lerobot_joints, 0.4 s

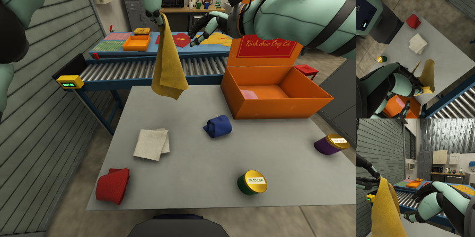R joints 112 67 -75 96 95 -34 85, 637 -44 348, 11 77 -62, 97 5 24, 34, tips 13 16 105, 18 63 105, 4 63 105. L joints 129 35 -64 51 146 -133 -79, 629 57 396, 76 -5 -64, 64 13 76, 0, tips 11 -32 105, 18 -39 104, 3 -40 106. Torso joints 149. Base. Head 0 36. Camera 213 -1 473, 64 0 -77, 0 -100 0
{"right_j1.pos": 112.4, "right_j2.pos": 67.1, "right_j3.pos": -75.3, "right_j4.pos": 96.3, "right_j5.pos": 95.0, "right_j6.pos": -34.3, "right_j7.pos": 84.7, "right_grip.pos": 42, "right_thumb_x.pos": 12.8, "right_thumb_y.pos": 16.2, "right_thumb_z.pos": 104.7, "right_index_x.pos": 17.5, "right_index_y.pos": 62.8, "right_index_z.pos": 105.2, "right_middle_x.pos": 3.7, "right_middle_y.pos": 63.1, "right_middle_z.pos": 105.2, "left_j1.pos": 129.4, "left_j2.pos": 35.3, "left_j3.pos": -64.1, "left_j4.pos": 50.8, "left_j5.pos": 146.2, "left_j6.pos": -132.9, "left_j7.pos": -79.3, "left_grip.pos": 0, "left_thumb_x.pos": 11.0, "left_thumb_y.pos": -31.8, "left_thumb_z.pos": 104.9, "left_index_x.pos": 17.9, "left_index_y.pos": -38.6, "left_index_z.pos": 104.3, "left_middle_x.pos": 3.3, "left_middle_y.pos": -40.2, "left_middle_z.pos": 106.5, "t1.pos": 149.0, "forward.pos": 0.0, "left.pos": 0.0, "turn_left.pos": 0.0, "pan.pos": 0.1, "tilt.pos": 35.6}

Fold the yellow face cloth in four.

{"right_j1.pos": 112.4, "right_j2.pos": 67.1, "right_j3.pos": -75.3, "right_j4.pos": 96.3, "right_j5.pos": 95.0, "right_j6.pos": -34.3, "right_j7.pos": 84.7, "right_grip.pos": 42, "right_thumb_x.pos": 12.6, "right_thumb_y.pos": 16.4, "right_thumb_z.pos": 104.7, "right_index_x.pos": 17.6, "right_index_y.pos": 62.9, "right_index_z.pos": 105.2, "right_middle_x.pos": 4.0, "right_middle_y.pos": 63.3, "right_middle_z.pos": 105.3, "left_j1.pos": 129.4, "left_j2.pos": 35.4, "left_j3.pos": -64.1, "left_j4.pos": 50.9, "left_j5.pos": 146.2, "left_j6.pos": -132.9, "left_j7.pos": -79.2, "left_grip.pos": 0, "left_thumb_x.pos": 18.6, "left_thumb_y.pos": -73.0, "left_thumb_z.pos": 79.0, "left_index_x.pos": 14.1, "left_index_y.pos": -13.7, "left_index_z.pos": 88.1, "left_middle_x.pos": 4.9, "left_middle_y.pos": -23.9, "left_middle_z.pos": 96.2, "t1.pos": 149.0, "forward.pos": 0.0, "left.pos": 0.0, "turn_left.pos": 0.0, "pan.pos": 0.1, "tilt.pos": 35.6}
